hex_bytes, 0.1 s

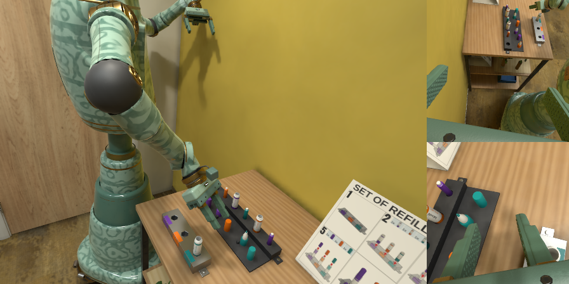R 81 499 495, 61 71 -35, -50 1 -86, 42. L -48 72 1251, 33 64 -69, -91 3 -41, 110. Base. Camera 636, 6 46 88, 99 -12 0

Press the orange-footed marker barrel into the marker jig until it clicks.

8457128747E780282B9E9800800800800800800000800800800
